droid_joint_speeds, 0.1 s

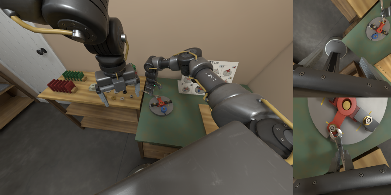R joints 87 24 -114 62 -66 7 94, 630 -297 65, 2 -3 -100, -60 80 -4, 13. L joints 138 -5 -106 106 -55 40 -153, 384 -44 389, 0 0 -100, 0 -100 0, 110. Torso joints 782. Base. Camera 122 -31 674, 60 -26 -76, -40 -92 0

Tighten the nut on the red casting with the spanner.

[-0.03, 0.03, 0.08, -0.03, -0.05, -0.07, 0.30, 1.00, 0.00, 0.00, 0.00, 0.00, 0.00, 0.00, 0.01, 0.00, 0.000, 0.000, 0.000, 0.00]
